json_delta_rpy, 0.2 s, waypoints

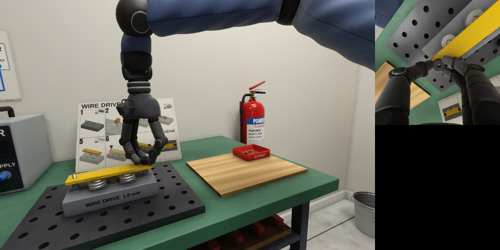R 598 -575 95, 1 1 -100, 96 -27 0, 17, tips 0 -20 175, 15 19 177, -15 21 177. Base. Camera 408 -115 266, 14 -97 -18, -99 -13 -6

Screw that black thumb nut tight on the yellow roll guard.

{"arm": {"position": {"x": -0.3, "y": 0.0, "z": 1.5}, "rotation": {"roll": -0.1, "pitch": 0.0, "yaw": -0.5}, "grip": 0.13, "thumb": {"thumb_x": 0.0, "thumb_y": -1.6, "thumb_z": 0.0}, "index": {"index_x": 0.0, "index_y": 2.6, "index_z": 0.1}, "middle": {"middle_x": 0.0, "middle_y": 2.6, "middle_z": 0.1}}}
